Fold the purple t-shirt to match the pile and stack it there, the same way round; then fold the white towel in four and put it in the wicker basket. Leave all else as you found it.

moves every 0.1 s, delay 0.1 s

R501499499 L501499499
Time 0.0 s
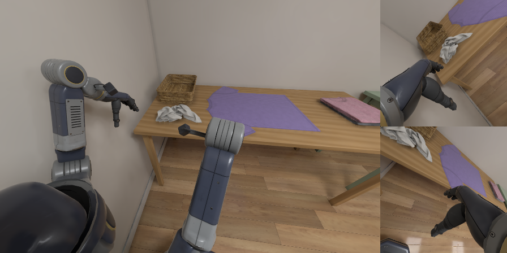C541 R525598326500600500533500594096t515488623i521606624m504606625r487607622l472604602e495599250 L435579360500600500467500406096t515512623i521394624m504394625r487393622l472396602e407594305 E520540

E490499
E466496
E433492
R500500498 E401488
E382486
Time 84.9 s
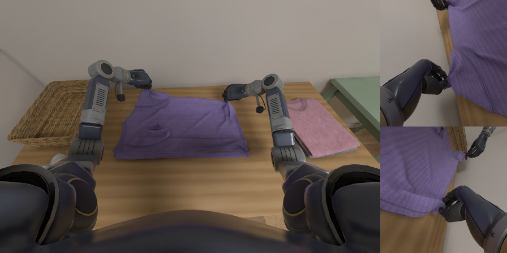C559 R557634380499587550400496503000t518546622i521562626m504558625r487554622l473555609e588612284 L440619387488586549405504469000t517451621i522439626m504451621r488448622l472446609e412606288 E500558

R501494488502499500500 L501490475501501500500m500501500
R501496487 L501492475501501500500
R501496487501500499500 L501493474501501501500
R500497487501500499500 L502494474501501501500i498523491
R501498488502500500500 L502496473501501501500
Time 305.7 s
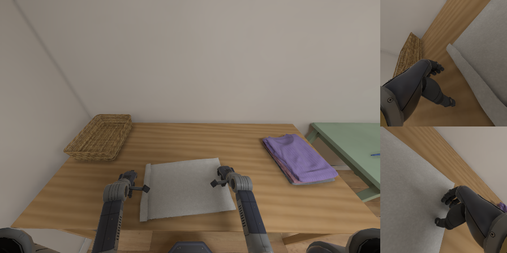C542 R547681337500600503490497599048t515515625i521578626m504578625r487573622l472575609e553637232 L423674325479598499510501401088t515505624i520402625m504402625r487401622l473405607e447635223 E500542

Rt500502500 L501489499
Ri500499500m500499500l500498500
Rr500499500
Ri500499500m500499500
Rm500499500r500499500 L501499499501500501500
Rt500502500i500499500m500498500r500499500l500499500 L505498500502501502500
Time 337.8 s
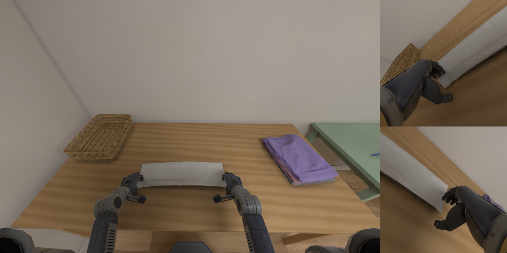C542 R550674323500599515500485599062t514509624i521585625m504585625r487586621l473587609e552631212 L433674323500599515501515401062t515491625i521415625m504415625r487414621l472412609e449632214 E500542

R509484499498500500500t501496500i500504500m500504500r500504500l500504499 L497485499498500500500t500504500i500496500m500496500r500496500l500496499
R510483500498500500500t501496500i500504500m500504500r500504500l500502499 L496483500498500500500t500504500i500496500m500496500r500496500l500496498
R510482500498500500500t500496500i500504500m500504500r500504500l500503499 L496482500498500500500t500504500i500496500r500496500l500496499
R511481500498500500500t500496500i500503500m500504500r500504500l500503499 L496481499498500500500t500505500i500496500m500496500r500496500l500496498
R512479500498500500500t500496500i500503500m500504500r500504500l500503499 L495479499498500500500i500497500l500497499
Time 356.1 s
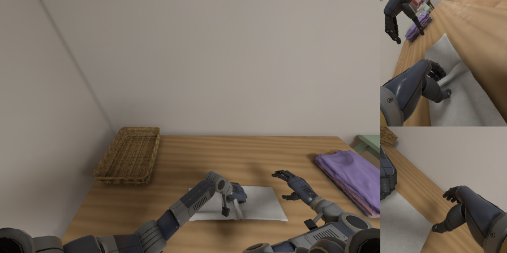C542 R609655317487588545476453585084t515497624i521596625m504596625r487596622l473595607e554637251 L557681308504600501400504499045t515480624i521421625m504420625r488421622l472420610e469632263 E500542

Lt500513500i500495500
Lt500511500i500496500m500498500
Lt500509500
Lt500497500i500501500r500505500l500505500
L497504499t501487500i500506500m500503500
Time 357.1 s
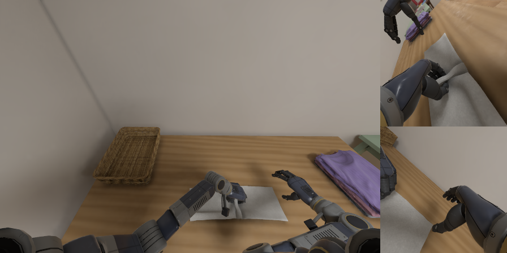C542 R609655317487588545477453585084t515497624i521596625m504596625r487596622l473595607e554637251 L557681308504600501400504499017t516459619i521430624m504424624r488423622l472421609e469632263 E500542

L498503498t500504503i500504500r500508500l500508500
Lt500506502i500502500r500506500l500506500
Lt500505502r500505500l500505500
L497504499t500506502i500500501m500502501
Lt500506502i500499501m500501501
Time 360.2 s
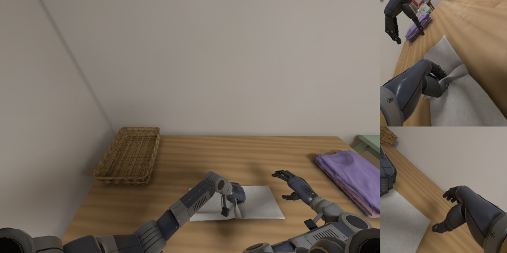C542 R609655317487588545477453585084t515497624i521596625m504596625r487596622l473595607e554637251 L558681308505600501400505499006t518457621i521437625m504436625r487439622l472439610e468632263 E500542

hold
Lr500503500
Ll500501500
Lt502475487i500520492
hold
L498502499m501510496
L498498499
L498493499
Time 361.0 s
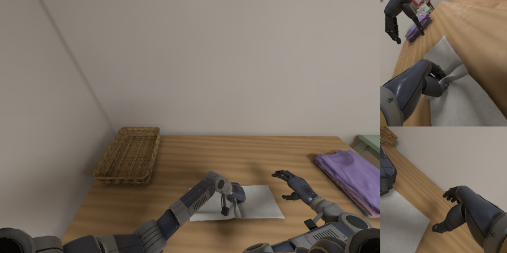C542 R609655317487588545476453585084t515497624i521596625m504596625r487596621l473595607e554637251 L557681308504600500400504499005t518456621i521437625m503436625r487440622l472440610e469631263 E500542

L498489499m501510496
L498486499
L499484499r500502499
L499483499
L500482499500500501500
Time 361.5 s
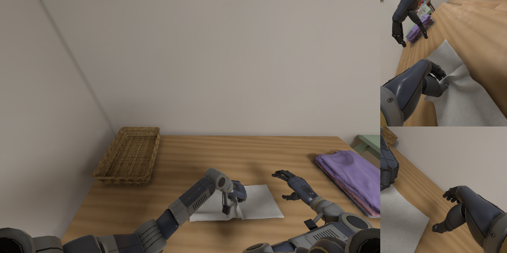C542 R609655316487588545476453585084t515497624i521596625m504596625r487596621l473595607e554637250 L557674308504600500400504499004t518456621i521436625m504438625r487441622l472440610e469631263 E500542

L500482499
L499481499
L499482499
L499483499
L499484499
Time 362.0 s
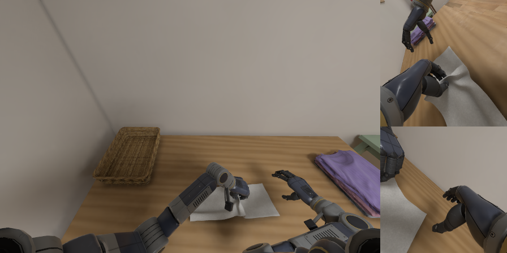C542 R609655316487588545476453585084t515497624i521596625m504596625r487596622l473595607e554637250 L557664307503600500400503499004t518456621i521436625m504438625r487441622l472440610e470631264 E500542

L499485499
L500486499
L499489499
L499492499
hold
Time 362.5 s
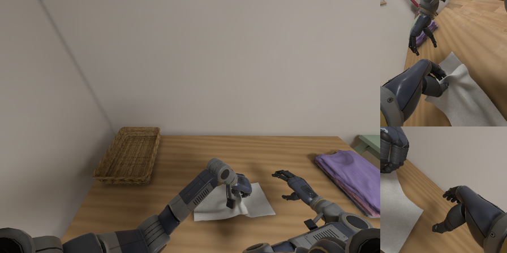C542 R609655316487588545477453585084t515497624i521596625m504596625r487596622l473595607e554637250 L557658307503600500400503499004t518456621i521436625m504438625r487441622l472440610e471630266 E500542

L499498499
hold
hold
L499494500
L499489499
L499485499
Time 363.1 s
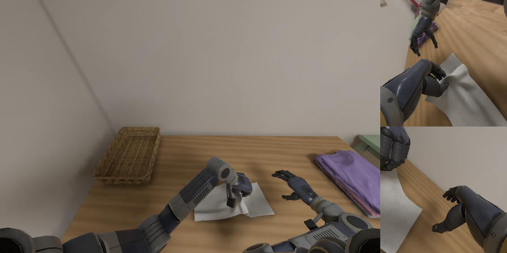C542 R609655316487588545476453585084t515497624i521596625m504596625r487596621l473595607e554637250 L557655308503600500400503499004t518456621i521436625m504438625r487441622l472440610e471629266 E500542

L499484499
L499483499
L499482499
L499480500
L499479500
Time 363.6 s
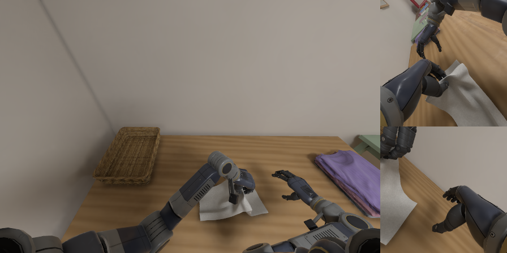C542 R609655316487588545476453585084t515497624i521596625m504596625r487596621l473595607e554637250 L557646308503600500400503499004t518456621i521436625m504438625r487441622l472440610e473628268 E500542

L499479499
L499479499t501475487
L499479499
L499478500500499499500
L499479500
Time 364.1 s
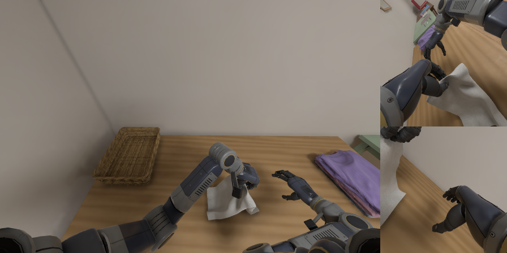C542 R609655316487588545476453585084t515497624i521596625m504596625r487596621l473595607e554637250 L557635308503600500400503499004t518456621i521436625m504438625r487441622l472440610e476625272 E500542

L498480501500498500500l500501500
L498481501
L497482502500499500500i499521492m500510496
L497483502500499500500
L497484502500498500500
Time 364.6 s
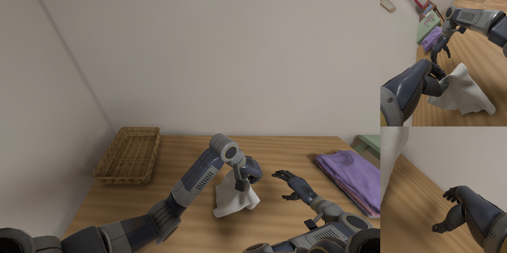C542 R609655316487588545477453585084t515497624i521596625m504596625r487596621l473595607e554637250 L556625309503600500400503496004t518456621i521436626m504438625r487441622l472441610e479622275 E500542

L497486502
L497487502500499500500
L497488502
L498490501500499500500
L499494500
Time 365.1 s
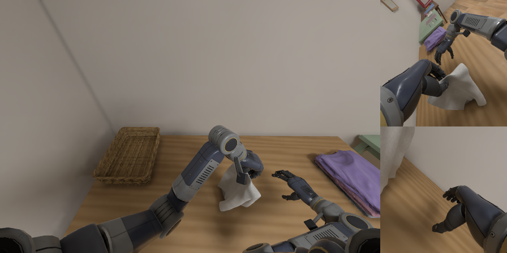C542 R609655316487588545476453585084t515497624i521596625m504596625r487596622l473595607e554637250 L555618311503600500400503494004t518456621i520436626m503438625r487442622l472441610e481619278 E500542

hold
hold
hold
L498499499
L498499498
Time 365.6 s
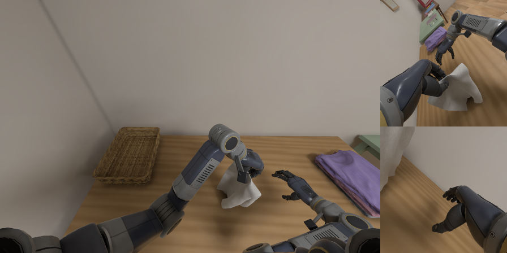C542 R609655316487588545476453585084t515497624i521596625m504596625r487596622l473595607e554637250 L555617311503600500400503493004t518456621i520436626m503438625r487442622l472441610e482618279 E500542

hold
hold
hold
hold
hold
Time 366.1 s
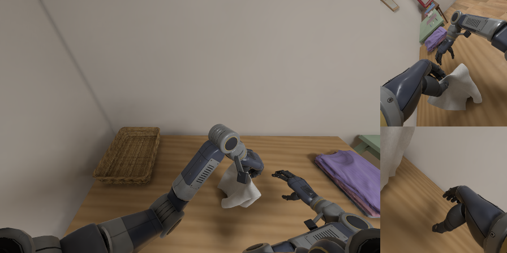C542 R609655316487588545476453585084t515497624i521596625m504596625r487596621l473595607e554637250 L555617310503600500400503493004t518456621i520436626m503438625r487442622l472441610e482619278 E500542

hold
hold
hold
hold
hold
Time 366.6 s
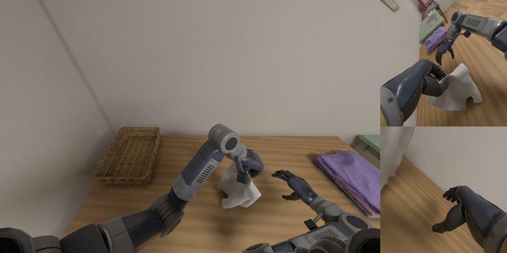C542 R609655316487588545476453585084t515497624i521596625m504596625r487596621l473595607e554637250 L555617311503600500400503493004t518456621i520436626m503438625r487442622l472441610e482619278 E500542

hold
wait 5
L491498502501498499500
L484498506501495499500
L480498508500494499500
L479498508500494499500e494506496
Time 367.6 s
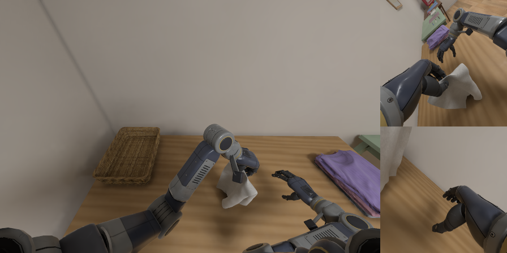C542 R609655316487588545477453585084t515497624i521596625m504596625r487596621l473595607e554637250 L551617312504600501401504489004t518456621i520436626m503438625r487441622l472441610e480620278 E500542

L478498507500494499500
L477498507501494499500
L475498507501493499500
L474497507500492499500
L473497507500492499500
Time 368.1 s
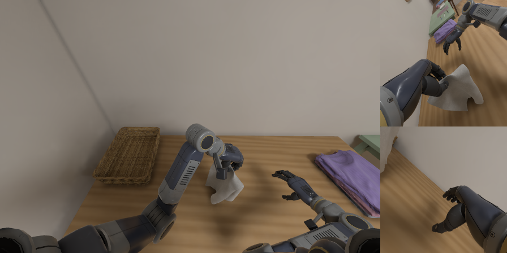C542 R609655316487588545476453585084t515497624i521596625m504596625r487596622l473595607e554637250 L539616317506600502403507477004t517456621i520436626m503438625r487441622l472441610e475623276 E500542

L472498507501492499500
L471498507501492499500
L470498507500491499500
L469498506500491499500
L469499506501491499500
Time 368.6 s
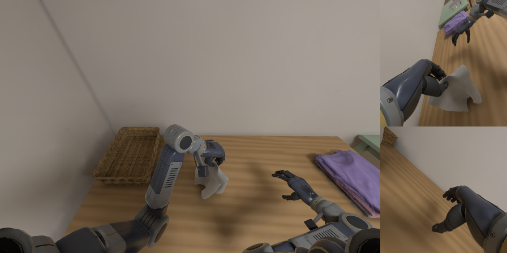C542 R609655316487588545476453585084t515497624i521596625m504596625r487596621l473595607e554637250 L523615322508600504408509461004t517456621i520436626m503438625r487441622l472441610e469627274 E500542

L468499506501490499500
L467499505501490499500r501502500
L466499503501489499500
L466500502501489499500
L466499500501489498500
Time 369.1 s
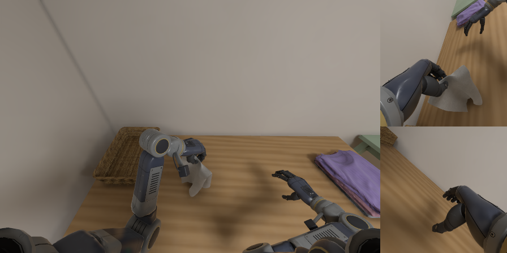C542 R609655316487588545476453585084t515497624i521596625m504596625r487596621l473595607e554637250 L506615325510599507418512445004t516456621i520436626m503437625r488441622l472441610e463630270 E500542

L465499498502489498500
L464499497502488499500
L464500496501488499500
L464500495501489499500
L464499494501489499500
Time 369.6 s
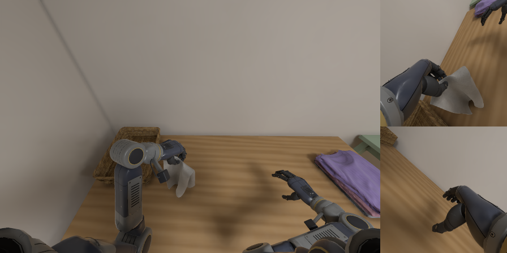C542 R609655316487588545476453585084t515497624i521596625m504596625r487596622l473595607e554637251 L487615324511599512432516429004t516456621i521436626m503437625r488441622l472441610e457634263 E500542

L465499494501488499500t504475486r500502499
L465500494502488499500
L465500493502489499500
L466500491501489499500
L467500489501489500500
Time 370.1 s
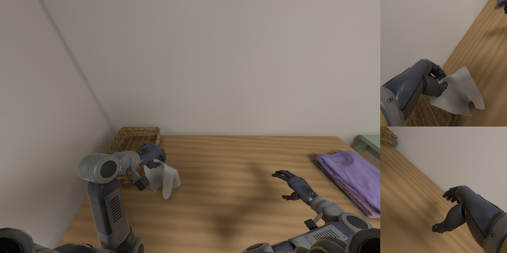C542 R609655316487588545476453585084t515497624i521596625m504596625r487596622l473595607e555637251 L468615321510598518449520416004t515456621i521436626m503437625r487441622l472441610e453636255 E500542

L467500488501489500500
L467500487501489500500
L468501487501490500500
L469501488501490499500
L469501489501490499500
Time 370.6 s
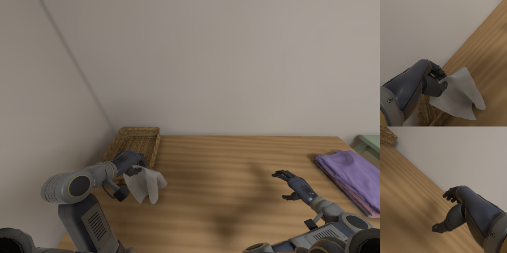C542 R609655317487588545476453585084t515497624i521596625m504596625r487596622l473595607e555637251 L450616315507597521467522408004t514456621i521436626m503437625r487441622l472441610e451637247 E500542

L469500490502490500500
L469500492501491500500
L470500494501492500500
L471500496501492500500
L471499497500493500500
